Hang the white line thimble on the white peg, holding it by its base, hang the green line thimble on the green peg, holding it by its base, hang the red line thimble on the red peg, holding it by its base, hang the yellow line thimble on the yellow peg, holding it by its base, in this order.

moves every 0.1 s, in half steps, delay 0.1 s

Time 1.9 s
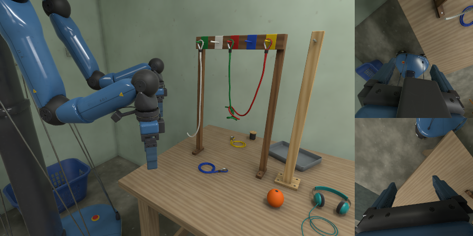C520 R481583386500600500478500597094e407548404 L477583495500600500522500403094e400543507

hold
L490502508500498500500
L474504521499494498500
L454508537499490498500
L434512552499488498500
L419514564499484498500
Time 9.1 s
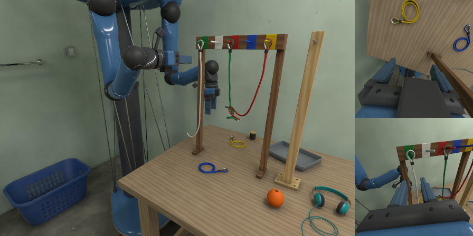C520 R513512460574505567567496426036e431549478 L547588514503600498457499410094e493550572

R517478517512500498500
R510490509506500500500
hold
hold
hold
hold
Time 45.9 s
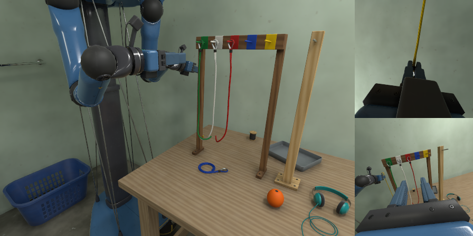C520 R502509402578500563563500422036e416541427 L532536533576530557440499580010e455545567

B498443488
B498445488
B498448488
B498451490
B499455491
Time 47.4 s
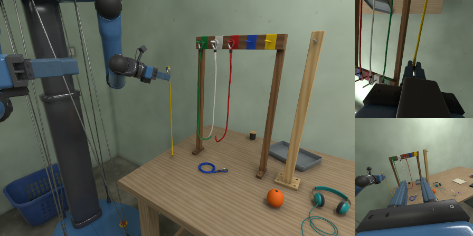C520 R451509357583500556556500417036e368541389 L492536484581530551447499585010e419545525

hold
hold
hold
hold
L515496484499498498500
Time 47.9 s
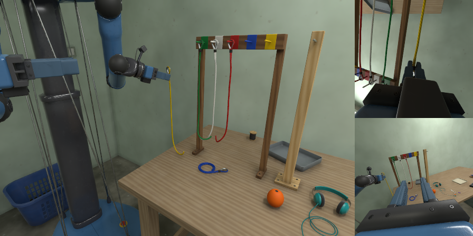C520 R451509357583500556556500417036e368541389 L492536484581530551447499585010e419545525

L529490463499496496500
L546484440499496496500
L560480422500494496500
L571476409500492496500
L576474405499494496500
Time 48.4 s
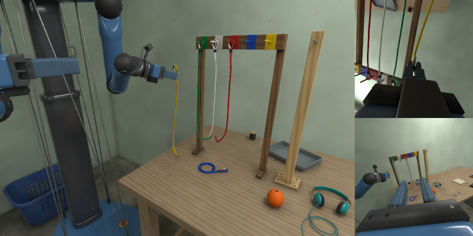C520 R451509357583500556556500417036e368541389 L502533473579528554443501582010e425550507

L578472407499496496500
L580470410499496498500
L580468412500494500500
L580466412500494500500
L579464408500496500500
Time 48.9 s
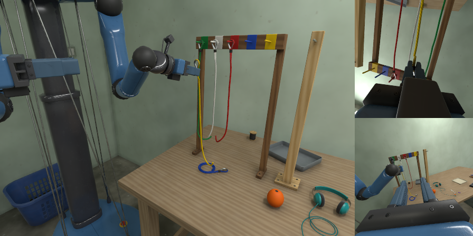C520 R451509357583500556556500417036e368541389 L526524445575526560437502578010e447544468

L577464409500498500500
L576464407
L578462411501500502500
L587458429500498504500
L598458453
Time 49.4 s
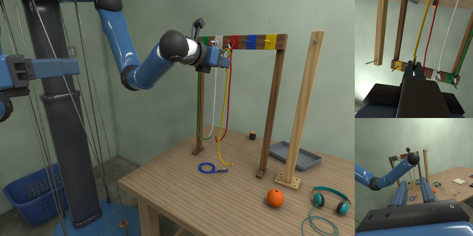C520 R451509357583500556556501417036e368541389 L546515423573526563434501576010e461529448

L594466484497498503500
L582474508497498503500
L556484518499500503500
L530494518
L511500511
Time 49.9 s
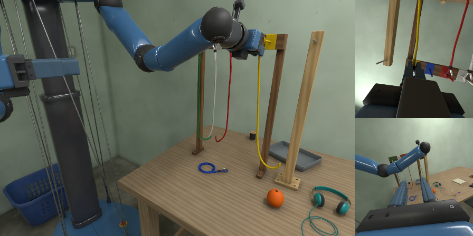C520 R452509357583500556556501417036e368541389 L568506419570529565432500574010e477512440

hold
L497500499
hold
hold
hold
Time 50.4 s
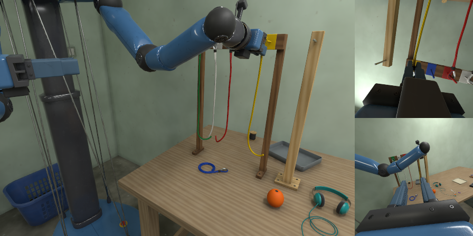C520 R451509357583500556556501417036e368541389 L570506420571529564433500574010e478512441

hold
hold
hold
hold
hold
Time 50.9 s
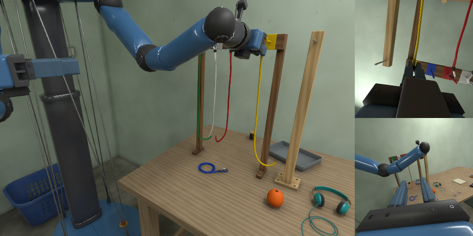C520 R451509357583500556556500417036e368541389 L570507420571529564433500574010e478512441

hold
hold
hold
hold
hold
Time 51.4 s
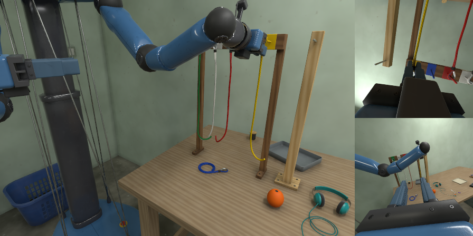C520 R451509357583500556556501417036e368541389 L570507420571529564433500574010e478512441

hold
hold
hold
hold
hold
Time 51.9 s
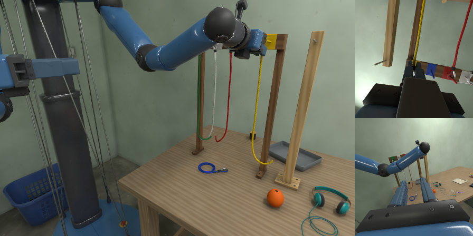C520 R451509357583500556556501417036e368541389 L570507420571529564433500574010e478512441

hold
hold
hold
L508500510
L513500518
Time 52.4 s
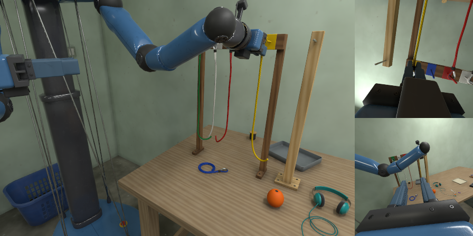C520 R451509357583500556556501417036e368541389 L570507420571529564433500574010e478512441

L517502522
L517502523
L517502523
L517502522
L520500525
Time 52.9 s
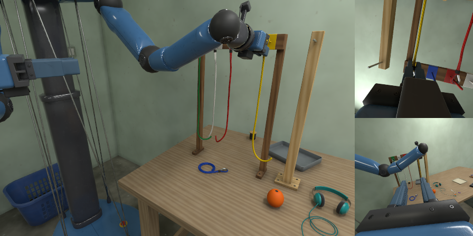C520 R451509357583500556556501417036e368541389 L574507426571529565433500574010e480513444

L521500528
L517502523
L513502518
L507504512
L502506506500500500526
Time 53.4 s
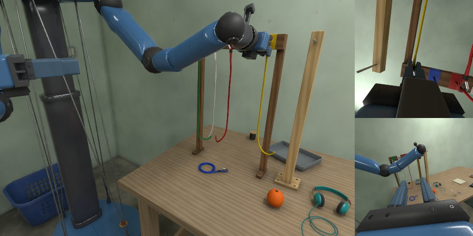C520 R451509357583500556556500417036e368541389 L579508432571529564433500574010e482514447

L501506502
hold
hold
hold
hold
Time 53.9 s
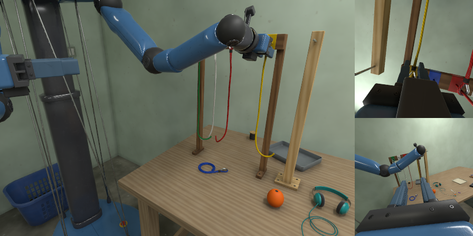C520 R451509357583500556556501417036e368541389 L580509433571529564433500574031e482515447

hold
hold
hold
L484498487
L468500471
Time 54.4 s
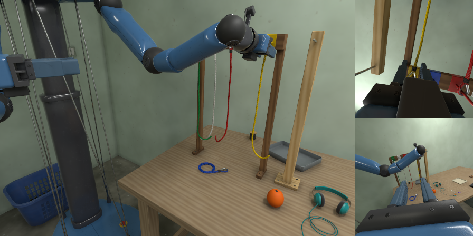C520 R451509357583500556556501417036e368541389 L580509433571529564433500574036e482515447

L450500457
L437498445
L433498440
L439498446
L456500461
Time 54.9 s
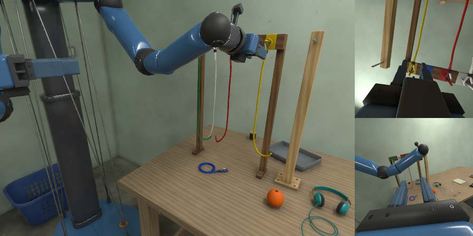C520 R451509357583500556556501417036e368541389 L566509421571529564433500574036e475515442

L474500478
L490500491
hold
hold
hold
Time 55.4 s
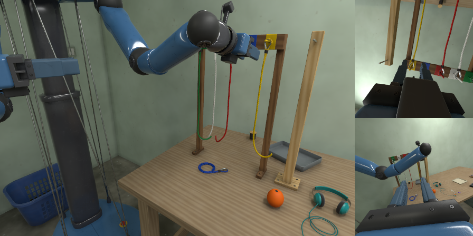C520 R451509357583500556556501417036e368541389 L559509414571529564433500574036e472514438

hold
hold
hold
hold
hold
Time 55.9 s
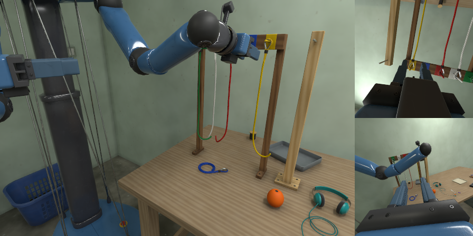C520 R451509357583500556556501417036e368541389 L559509414571529564433500574036e472514438

hold
hold
hold
hold
hold
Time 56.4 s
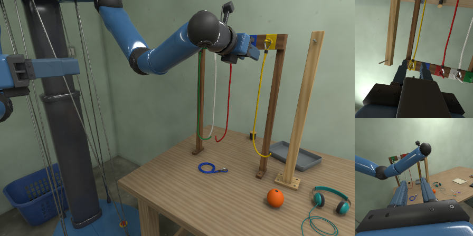C520 R451509357583500556556501417036e368541389 L559509414571529564433500574036e472514438

done
